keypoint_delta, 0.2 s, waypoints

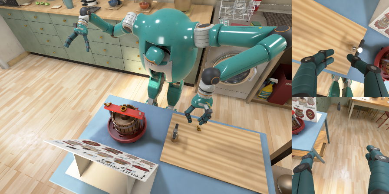R -480 517 948, -26 65 -72, -96 -16 21, 126, tips 0 -75 146, 12 74 147, -12 74 147. L 207 630 421, -12 97 -21, -99 -13 -1, 32, tips 0 25 146, 12 -24 147, -12 -24 147. Base. Camera 1581, -3 73 68, 100 5 0

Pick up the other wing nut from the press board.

R500500500 L519518506510507517518502531t500499500i500500500m500500500 B500500500
